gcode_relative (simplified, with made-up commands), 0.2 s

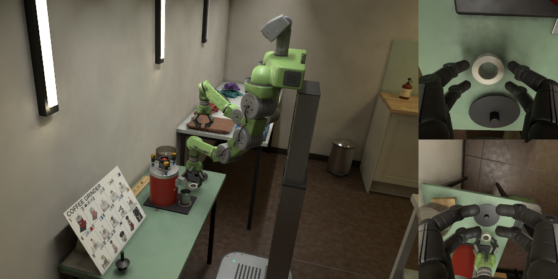R 471 -406 997, 0 0 -100, -98 -21 0, 20, tips 19 -18 131, 18 18 130, -18 18 130, -18 -18 130. L 429 -109 765, 0 -4 -100, 100 1 0, 57, tips 19 37 146, 18 -37 147, -18 -37 146, -18 37 146. Base. Camera -53 1595 1811, 21 -89 -40, -96 -26 7

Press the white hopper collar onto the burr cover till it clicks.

T1 G91 G1 X0.0 Y0.0 Z0.0 A0.0 B0.0 C0.0 S20.1
T2 G91 G1 X-0.4 Y0.4 Z-16.7 A0.0 B0.0 C0.0 S37.8
T2 M100 (thumb) 0.0 -11.8 -2.5
T2 M100 (index) 0.0 16.8 -4.0
T2 M100 (middle) 0.0 17.6 -4.0
T2 M100 (ring) 0.0 -17.6 -4.0
